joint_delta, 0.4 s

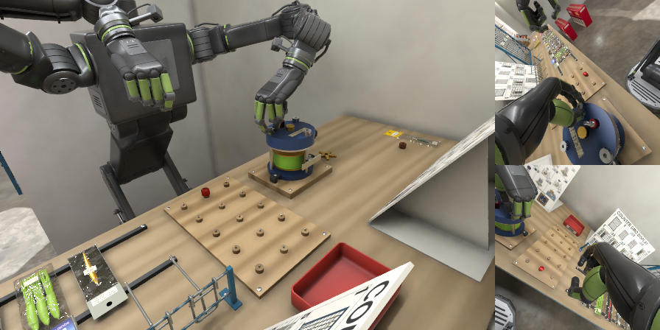R joints 137 44 -109 132 -93 73 -97, 385 -122 233, 0 0 -100, 100 8 0, 13, tips 18 27 106, 18 67 108, 6 43 74, -10 40 66, -22 39 60. L joints 103 42 -101 91 130 -66 -57, 469 114 145, 0 1 -100, 13 99 1, 9, tips 17 -37 124, 25 -62 126, 6 -60 124, -10 -41 60, -21 -39 54. Torso joints 357. Base. Camera 920 -343 408, -67 55 -49, 66 75 -7

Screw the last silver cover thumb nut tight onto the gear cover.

R502500501502501501502501t500499500i500501500m500500500r500500500l500500499 L462422542381543317259491t500485495i498511497m500505498r500499497l500499498 B500500500
